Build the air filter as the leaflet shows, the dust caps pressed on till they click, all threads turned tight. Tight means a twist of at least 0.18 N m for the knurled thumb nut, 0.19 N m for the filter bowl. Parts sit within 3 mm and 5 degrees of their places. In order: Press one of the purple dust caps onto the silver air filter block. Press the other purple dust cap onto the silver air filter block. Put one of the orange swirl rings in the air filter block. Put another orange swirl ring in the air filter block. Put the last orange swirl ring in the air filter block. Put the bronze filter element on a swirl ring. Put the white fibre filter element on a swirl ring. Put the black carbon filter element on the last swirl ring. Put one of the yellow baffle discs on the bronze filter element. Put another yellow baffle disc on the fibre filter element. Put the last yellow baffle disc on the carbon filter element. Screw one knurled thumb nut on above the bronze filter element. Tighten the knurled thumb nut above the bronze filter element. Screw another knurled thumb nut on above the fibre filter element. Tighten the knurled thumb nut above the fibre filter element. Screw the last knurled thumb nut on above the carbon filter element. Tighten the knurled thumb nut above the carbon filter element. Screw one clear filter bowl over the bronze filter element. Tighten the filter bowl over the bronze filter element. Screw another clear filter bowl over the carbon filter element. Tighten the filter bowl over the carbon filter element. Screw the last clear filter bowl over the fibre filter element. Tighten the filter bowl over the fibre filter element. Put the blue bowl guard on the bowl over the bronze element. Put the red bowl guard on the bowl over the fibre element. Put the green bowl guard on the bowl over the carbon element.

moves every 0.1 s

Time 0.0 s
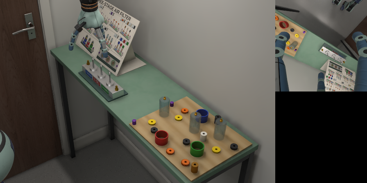C536 R459688585501600500439500579142t500418647i571541647m429541647e375629561

hold
B501499500
B504496499
B508491499
B513487499
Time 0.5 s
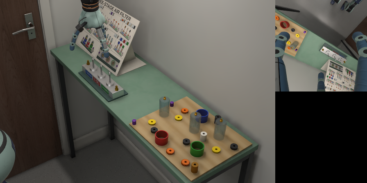C536 R461688584501600500439500579142t500418647i571541647m429541647e377629560

B517483498
B520479497
B523476497
B527473497
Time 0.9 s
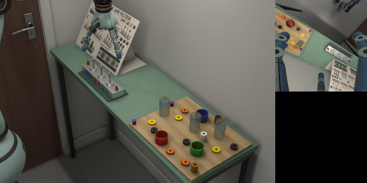C536 R474688582501600500440500580142t500418647i571541647m429541647e390629558

B529470497
B531468496
B534465496
B535464495
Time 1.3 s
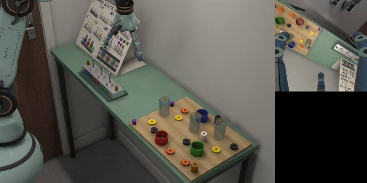C536 R493688578501600500440500580142t500418647i571541647m429541647e409629555

B536462495
B537462495
B538461496
B536463496
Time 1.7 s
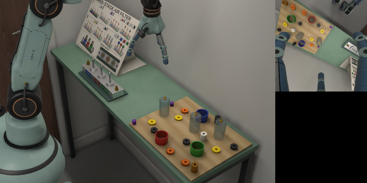C536 R517689572501600500442500581142t500418647i571541647m429541647e432629551

B536463496
B535464495
B533466496
B531468496
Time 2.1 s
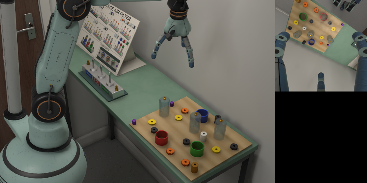C536 R539689567501600500443500582142t500418647i571541647m429541647e453629547

B528471497
B525474497
B522478497
B519481497
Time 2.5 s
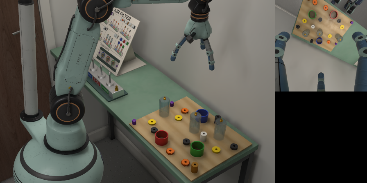C536 R553689563501600500443500582142t500418647i571541647m429541647e469629543

B515484498
B511489499
B507493499
hold
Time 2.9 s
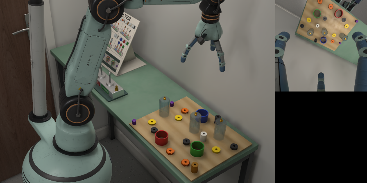C536 R562689561501600500444500583142t500418647i571541647m429541647e477629542

hold
hold
hold
hold
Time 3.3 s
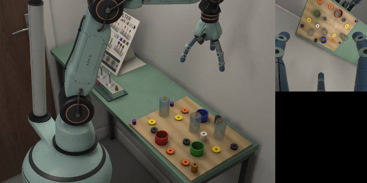C536 R562688561501600500444500583142t500418647i571541647m429541647e476629542

hold
hold
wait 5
R500493500t500512500i490494500m510494500
R498487501500500501500
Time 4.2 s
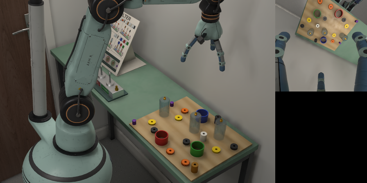C536 R562687561501600500444500583142t500421647i569539647m431539647e477629542

R490483503500501501500t500511499i491495499m509495499
R480483507500502500500t500507499i491495499m509495499
R470487510500503500500t500506500i490495500m510495500
R464492511500503500500t500505500i490494500m510494500
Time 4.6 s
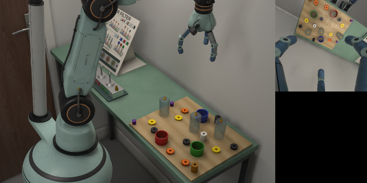C536 R554681563501600500446500584113t500434646i555532646m445532646e470627541

R463496512500503500500t500506500i489494500m511494500
R463500513500503501500t500507500i490494500m510494500
R463503513500504501500t500508500i490494500m510494500
R463506512500504501500t500508500i490494496m510494496
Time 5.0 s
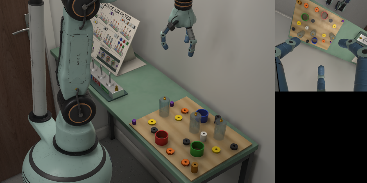C536 R538681569501600500451500587089t500442647i543525647m457525647e456624538

R465510511500504501500t500509500i490494493m510494493
R466515511500505501500t500509500i489494488m511494488
R468519511500505500500t500510499i489494490m511494490
R470522510500505500500t500512493i490494493m510494493
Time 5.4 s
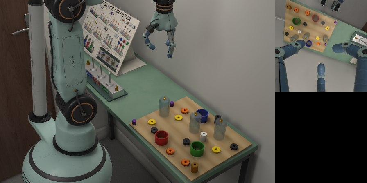C536 R523687574501600499457501590060t500454646i529517636m471517636e446623532

R473525509501505501500t500512490i491494497m509494497
R475528508501505501500t500512488i494497499m506497499
R478531507500505500500t500511492i495497499m505497499
R481532506500505500500t500508496i496498500m504498500
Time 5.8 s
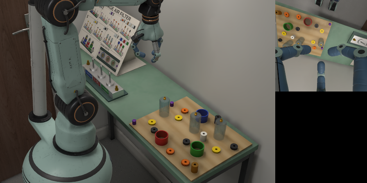C536 R511699577501600500464501593036t500469634i521512633m479512633e442623527

R483534506501505501500t500506499
R485536505501505500500t500505500
R487536504500505500500t500505500
R488536503500505500500t500503499i499499499m501499499
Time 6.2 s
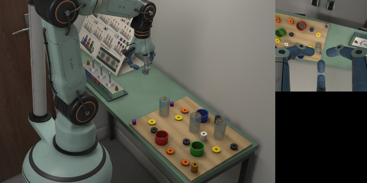C536 R505715580500600500472500596027t500477633i518510633m482510633e443623526

R489537503500505500500t500504498i496497497m504497497
R491537503501505500500t500501499i498499499m502499499
R492538503501505500500t500501501i501501501m499501501
R493538502500505500500t500500501
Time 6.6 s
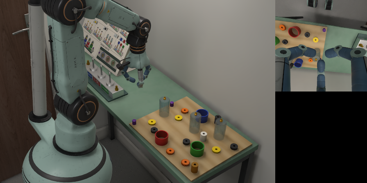C536 R501731581500600500479500598022t500479632i516509632m484509632e448623529

R494539501500505500500
R495538501501504500500
R496537501501504500500
R496538501500504500500
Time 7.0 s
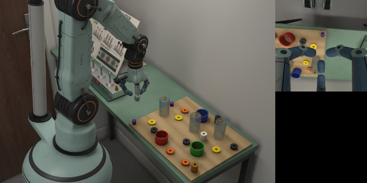C536 R499747582500600500485500599025t500479632i518510633m482510633e457624538

R497539501500503500500
R498538501500503499500
R499538500500503499500
R499536500501503500500
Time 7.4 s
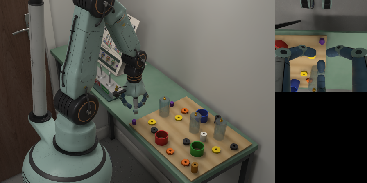C536 R498766582500600499491501600025t500479632i518510633m482510633e469628550

R499528499501502500500
R500518499
R500509500
hold
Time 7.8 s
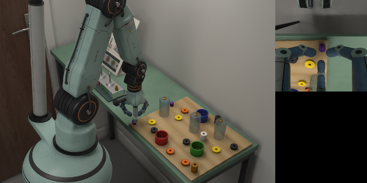C536 R498775582500600500492500600025t500479632i518510633m482510633e476632557

R499500500500501500500
hold
R500500500
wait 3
R501500500
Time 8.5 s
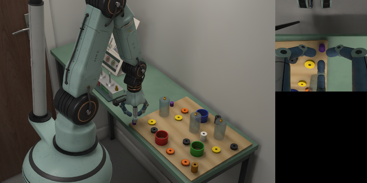C536 R497775582500600500493500600025t500479632i518510633m482510633e476632557

hold
hold
hold
R499503500
R498507501
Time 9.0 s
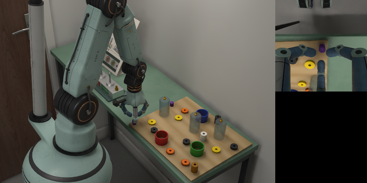C536 R497776582500600500493500600025t500479632i518510633m482510633e476632558

R498513501
R499517500
R499515500
R499509500
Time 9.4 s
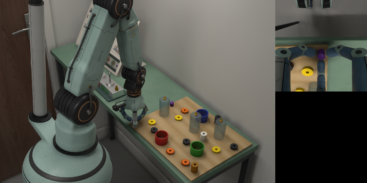C536 R497782583500600500493500600025t500479632i518510633m482510633e481636563

R500504500
hold
R500500500
hold
Rt500505500i496497500m504497500
hold
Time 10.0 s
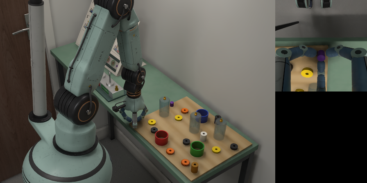C536 R497782583500600500493500600021t500482633i516509633m484509633e482636564

Rt500505500i495497500m505497500
Rt500504500i495497500m505497500
Rt500504500i495498500m505498500
Rt500501498i496498497m504498497
Rt500507494i488493490m512493490
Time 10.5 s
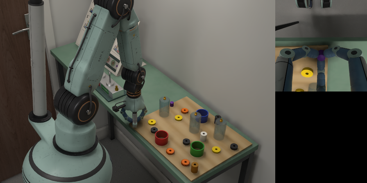C536 R497782583500600500493500600013t500486633i513507634m487507634e482636564

Rt500513489i481489482m519489482
R500499500t500514490i480489482m520489482
R500493500
R500485501
